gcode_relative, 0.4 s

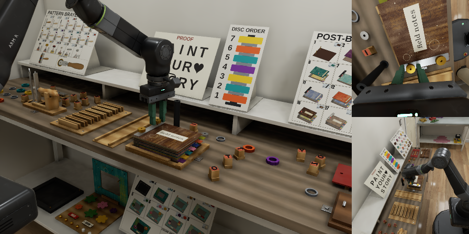R 580 -217 70, 0 0 -100, -96 29 0, 31. Base. Camera -243 -716 462, 82 43 -37, 47 -88 2

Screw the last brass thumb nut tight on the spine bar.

G91 G1 X-0.4 Y-0.4 Z0.1 A-0.2 B-0.2 C51.4 S31.4
